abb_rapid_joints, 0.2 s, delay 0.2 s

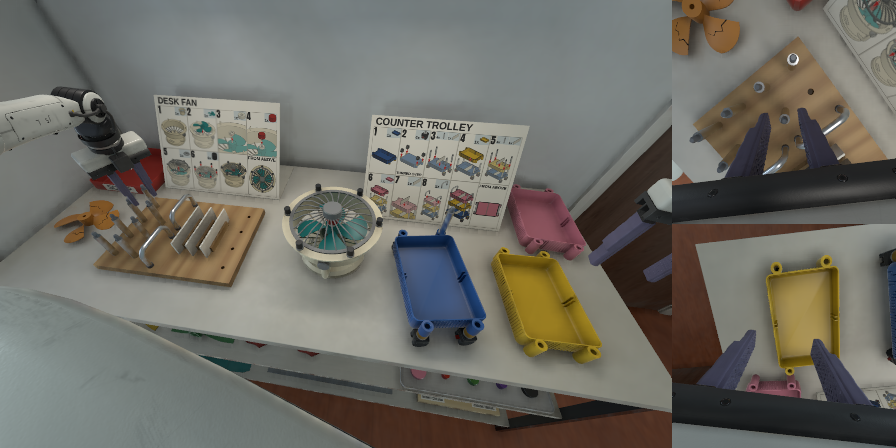R joints 94 41 -97 59 -85 88 -162, 588 -356 199, 0 0 -100, 0 100 0, 75. L joints 89 73 -107 48 -86 70 -130, 422 724 129, 4 17 -99, 96 -26 0, 38. Torso joints 371. Base. Head 23 48. Camera 143 31 598, 62 26 -74, 39 -92 0
T_ROB_R: MoveAbsJ [93.6,40.9,-96.9,58.8,-85.0,87.7,-162.3], vmax, fine, tool0;
T_ROB_R: g_MoveTo 75.4;
T_ROB_L: MoveAbsJ [89.2,73.3,-106.7,48.1,-86.2,70.5,-129.6], vmax, fine, tool0;
T_ROB_L: g_MoveTo 37.8;
Set_torso [370.8];
Set_base [0.0,0.0,0.0];
Set_head [23.0,47.9];

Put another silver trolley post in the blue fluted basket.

T_ROB_L: MoveAbsJ [81.1,70.4,-106.6,43.8,-81.4,64.1,-131.2], vmax, fine, tool0;
Set_base [0.1,0.0,0.0];
